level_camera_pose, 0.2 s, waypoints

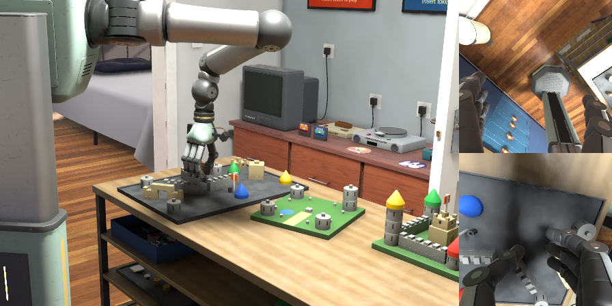R -75 506 1656, -4 100 -4, -61 -6 -79, 30, tips 0 -24 145, 23 23 147, 0 23 147, -23 23 147. L -683 189 1935, 0 100 0, 99 0 -11, 126, tips 0 76 145, 23 -74 147, 0 -74 147, -23 -74 147. Base. Camera 613, 0 26 96, 100 -1 0
R481626664496600496439494421030t500500500i500500500m500500500r500500500 L329547734500600500599500489126t500500500i500500500m500500500r500500500 B500500500

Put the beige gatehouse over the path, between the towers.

R459628667498600495463495407030r500499499
